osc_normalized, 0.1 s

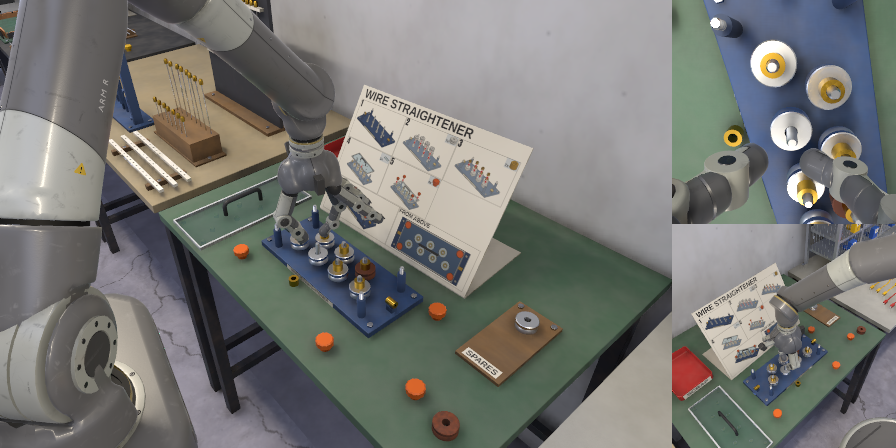R 496 326 103, 0 0 -100, 99 -12 0, 22, tips 0 -24 176, 30 124 157, 0 22 178, -30 125 157. Base. Camera 161 -420 725, 37 71 -60, 88 -48 -4

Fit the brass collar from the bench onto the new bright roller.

[-0.072, -0.017, -0.016, 0.001, 0.000, -0.306, 0.67, 0.000, 0.000, 0.000, 0.000, 0.000, 0.000, 0.000, 0.000, 0.000, 0.000, 0.000, 0.000, 0.000, 0.000, 0.000]
